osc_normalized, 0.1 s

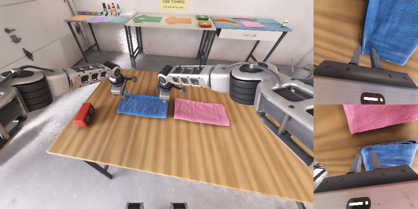R 596 -48 39, 28 -4 -96, -95 14 -28, 27. L 631 191 38, 27 -4 -96, -95 14 -27, 28. Base. Head 0 48. Camera 119 0 519, 67 0 -74, 0 -100 0

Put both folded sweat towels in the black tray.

[0.014, 0.002, 0.006, -0.001, -0.020, 0.001, 0.32, 0.016, -0.005, 0.006, -0.001, -0.025, -0.002, 0.33, 0.000, 0.000, 0.000, 0.000, 0.000]
